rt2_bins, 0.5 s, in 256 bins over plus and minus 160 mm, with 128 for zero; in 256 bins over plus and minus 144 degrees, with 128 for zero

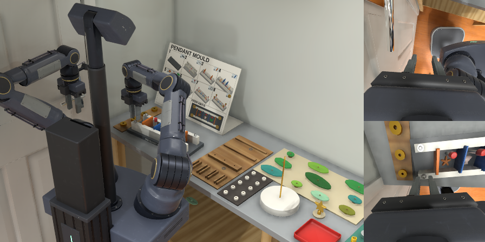R 439 246 79, 0 0 -100, -9 -100 0, 21. L 183 342 213, 0 0 -100, -9 -100 0, 40. Camera -1077 -991 1236, 71 47 -52, 55 -84 0

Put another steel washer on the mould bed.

0 125 60 141 128 128 128 194 128 128 128 128 128 128 161
